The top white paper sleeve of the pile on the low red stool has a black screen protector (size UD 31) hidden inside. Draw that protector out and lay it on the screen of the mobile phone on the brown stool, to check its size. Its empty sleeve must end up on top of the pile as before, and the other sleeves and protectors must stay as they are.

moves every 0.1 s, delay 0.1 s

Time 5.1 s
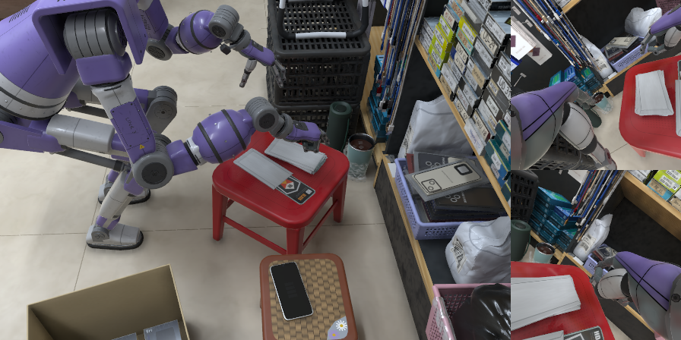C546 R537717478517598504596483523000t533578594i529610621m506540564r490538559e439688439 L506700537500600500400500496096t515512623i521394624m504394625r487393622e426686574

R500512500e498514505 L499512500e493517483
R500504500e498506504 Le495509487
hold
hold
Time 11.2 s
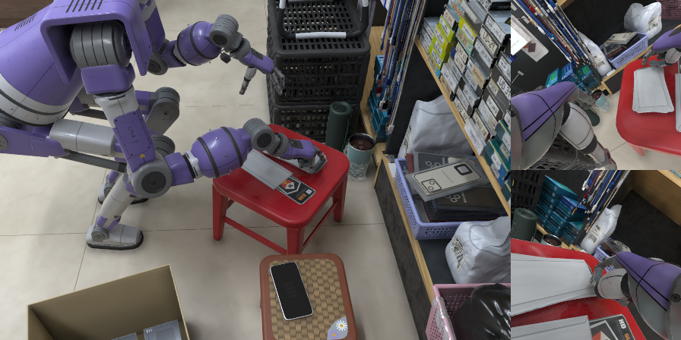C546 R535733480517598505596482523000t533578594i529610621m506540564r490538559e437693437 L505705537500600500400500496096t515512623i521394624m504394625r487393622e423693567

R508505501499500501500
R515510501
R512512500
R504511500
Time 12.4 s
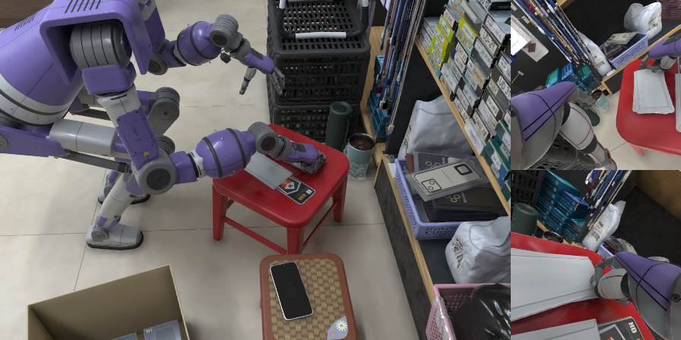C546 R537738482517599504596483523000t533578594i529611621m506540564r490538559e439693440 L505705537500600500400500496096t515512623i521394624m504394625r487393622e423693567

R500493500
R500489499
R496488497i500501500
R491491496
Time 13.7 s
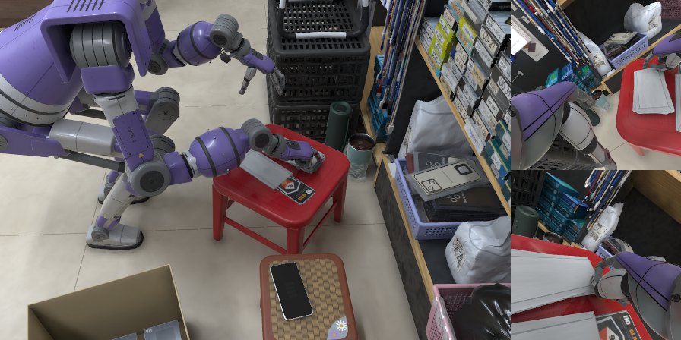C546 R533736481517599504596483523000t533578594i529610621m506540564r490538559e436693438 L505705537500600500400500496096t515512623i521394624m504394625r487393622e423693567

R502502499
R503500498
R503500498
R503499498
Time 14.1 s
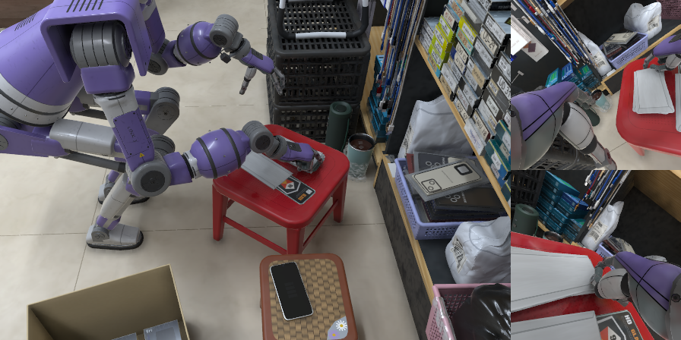C546 R534736480516599504596483523000t533578594i529610621m506540564r490538559e436693438 L505705537500600500400500496096t515512623i521394624m504394625r487393622e423693567

R503498498
R502493499
R501488500
R500490500
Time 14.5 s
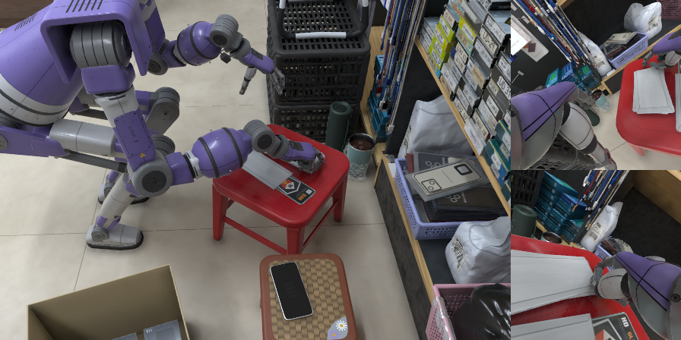C546 R535734480517599504596483523000t533578594i529610621m506540564r490538559e437693438 L505705537500600500400500496096t515512623i521394624m504394625r487393622e423693567

hold
hold
hold
R495504503
R491508505500499499500
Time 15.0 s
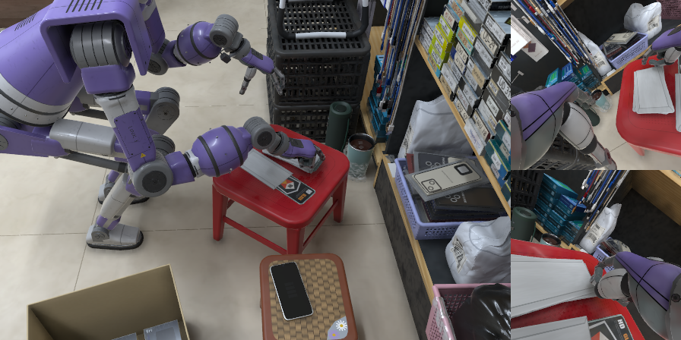C546 R535732480517599504596483523000t533578594i529610621m506540564r490538559e437693438 L505705537500600500400500496096t515512623i521394624m504394625r487393622e423693567

R493510504
R498508501
R501505500
R502502499
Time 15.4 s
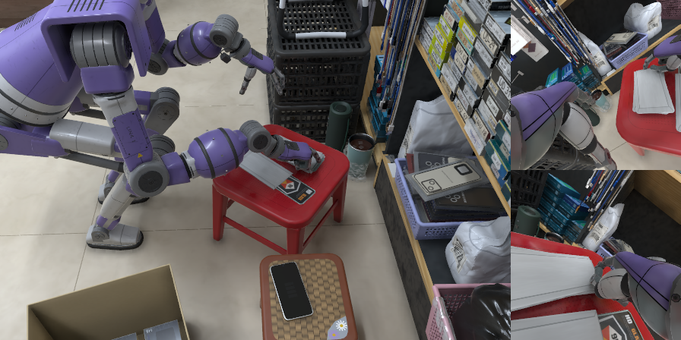C546 R533736481518598504596482524000t533578594i529610621m506540564r490538559e435693438 L505705537500600500400500496096t515512623i521394624m504394625r487393622e423693567

R503500499
R503500498i500499500
R503500498
R503499498
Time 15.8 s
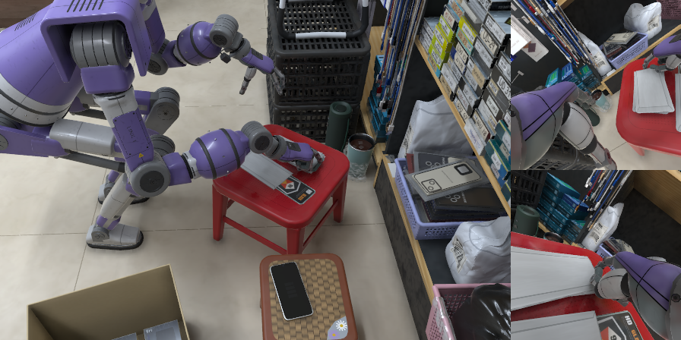C546 R534736481517598504596482524000t533578594i529610621m506540564r490538559e436693438 L505705537500600500400500496096t515512623i521394624m504394625r487393622e423693567

R502493499
R501488499
R500490500e503498495
R500496500
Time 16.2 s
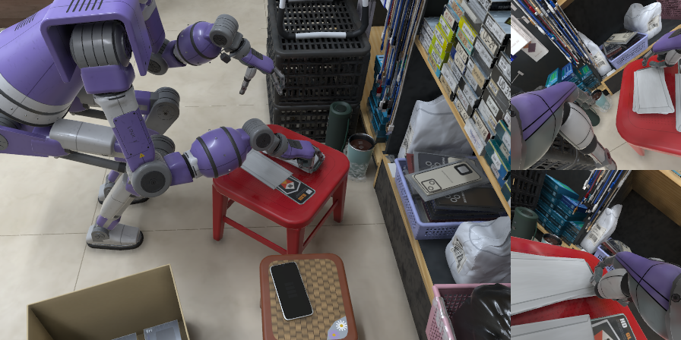C546 R535733480518598504596482523000t533578594i529610621m506540564r490538559e437693438 L505705537500600500400500496096t515512623i521394624m504394625r487393622e423693567

hold
hold
R497503502501500501500
R494506504
R495507503
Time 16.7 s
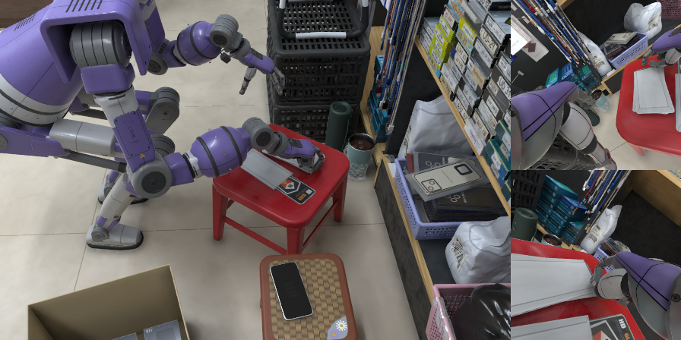C546 R534733481517598505596483523000t533578594i529610621m506540564r490538559e436693437 L505705537500600500400500496096t515512623i521394624m504394625r487393622e423693567

R498506501500501500500
R500505500
R501504499
R504503498
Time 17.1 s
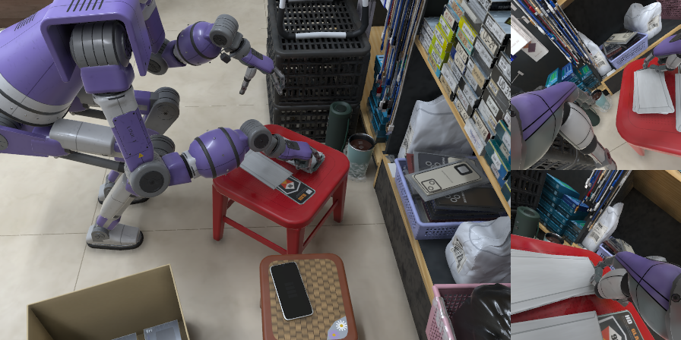C546 R533735481517599505596483523000t533578594i529610621m506540564r490538559e436693438 L505705537500600500400500496096t515512623i521394624m504394625r487393622e423693567

R508501496
R509500494
R509500494
R509501495
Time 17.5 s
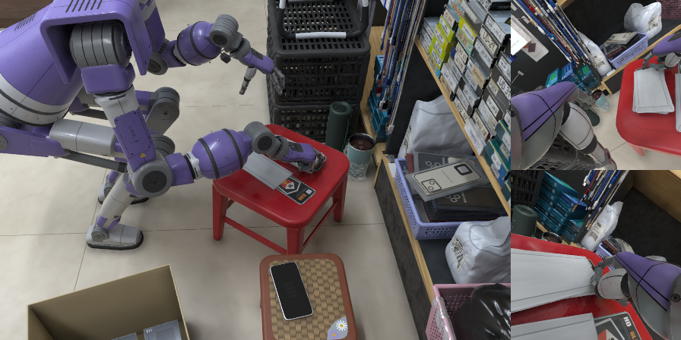C546 R536736480517598505596483523000t533578594i529610621m506540564r490538559e439692437 L505705537500600500400500496096t515512623i521394624m504394625r487393622e423693567

R509500495i500500501
R508500495
R509500495
R509500495
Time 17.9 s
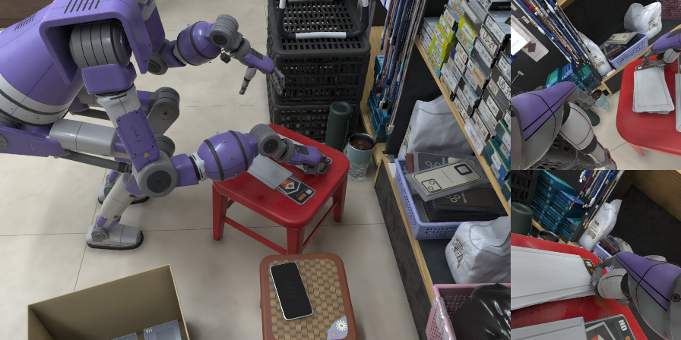C546 R540736477517599505596483523000t533578594i529610622m506540564r490538559e442692436 L505705537500600500400500496096t515512623i521394624m504394625r487393622e423693567

R508499495i500500499
R505491497
R502485499
R501488500
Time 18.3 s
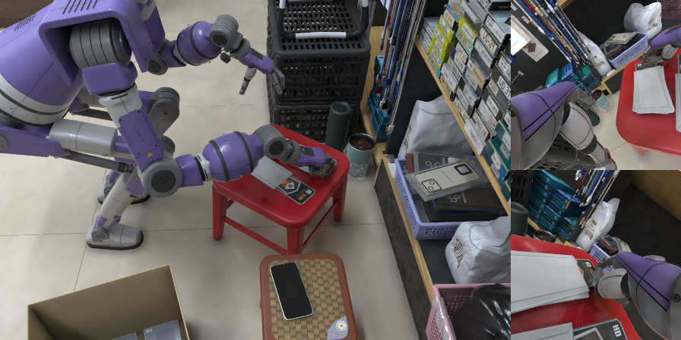C546 R542735476517599505596483523000t533578594i529610621m506540564r490538559e444691435 L505705537500600500400500496096t515512623i521394624m504394625r487393622e423693567

hold
hold
hold
R482505509
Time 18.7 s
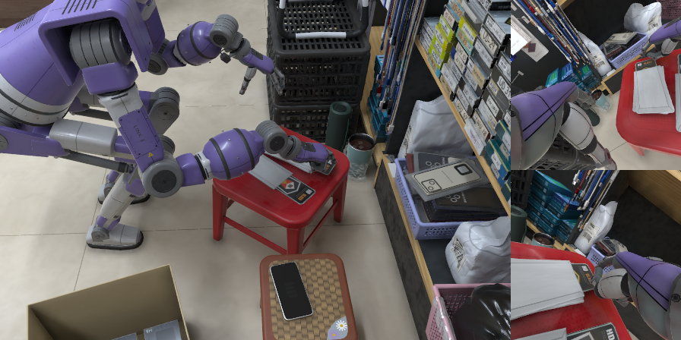C546 R543732476517598505596483523000t533578594i529610621m506540564r490538559e444691435 L505705537500600500400500496096t515512623i521394624m504394625r487393622e423693567

R467509518499499500500
R475508514
R491506506
R499505500
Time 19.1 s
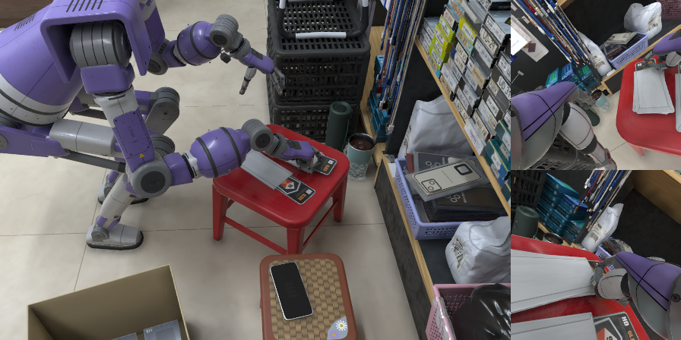C546 R534735481517598504596483523000t533578594i529610621m506540564r490538559e437693437 L505705537500600500400500496096t515512623i521394624m504394625r487393622e423693567

R501504499
R504503498
R507501496
R508500495i500499501
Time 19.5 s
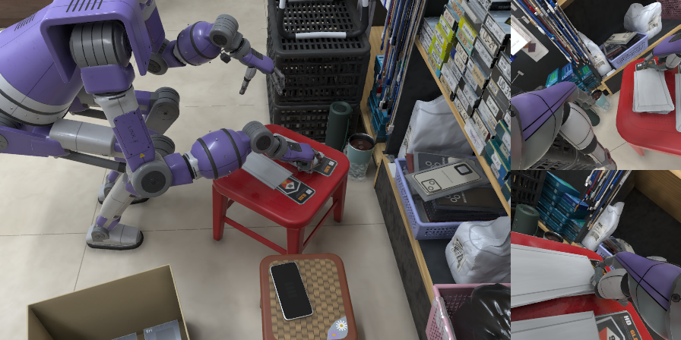C546 R535736480517599504596483524000t533578594i529610621m506540564r490538559e437693437 L505705537500600500400500496096t515512623i521394624m504394625r487393622e423693567

R508500495
R508500496
R508500496
R508500495
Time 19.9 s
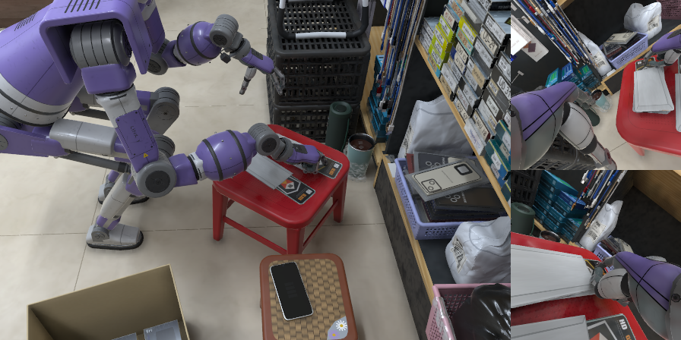C546 R538736478517599504596483524000t533578594i529609622m506540564r490538559e440692436 L505705537500600500400500496096t515512623i521394624m504394625r487393622e423693567

R508498495
R504489498
R501481500
R500485500
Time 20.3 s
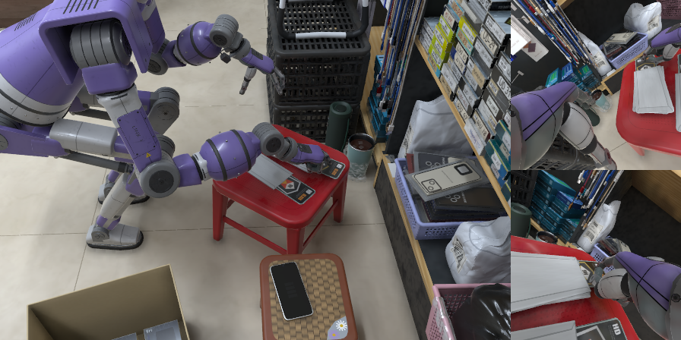C546 R540733477517599504596483524000t533578594i529609622m506540564r490538559e442691435 L505705537500600500400500496096t515512623i521394624m504394625r487393622e423693567

hold
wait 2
Lt505497501i500497499m500499500
Lt534476501i501487494m500492499r500497499
Lt557446489i503478488m500478495r499488496
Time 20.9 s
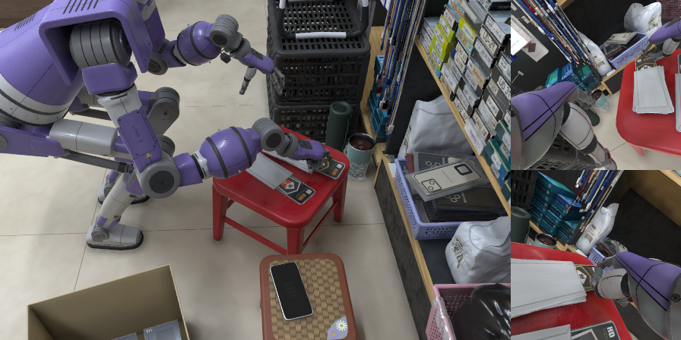C546 R540730477517599504596483524000t533578594i529609622m506540564r490538559e443691435 L505705537500600500400500496096t516511623i521394624m504394625r487393622e423693567

Lt552420469i505469477m500465486r497476488
Lt514413454i504475479m500469484r496473484
Lt484435462m501481487r497481487
Li501494493m501490491r498490492
